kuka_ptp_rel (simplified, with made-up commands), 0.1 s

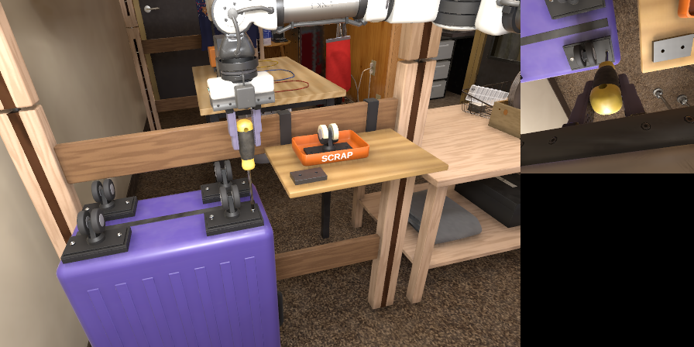R joints 58 98 -92 81 -82 90 79, 803 -181 848, 0 0 -100, -84 -55 1, 32. Torso joints 543. Base. Camera 568 364 1101, 32 -82 -48, -94 -32 -7

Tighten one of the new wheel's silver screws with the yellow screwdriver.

PTP_REL {A1 -0.09, A2 0.42, A3 -0.54, A4 -0.09, A5 0.44, A6 -0.60, A7 12.47}
GRIP(23.9)
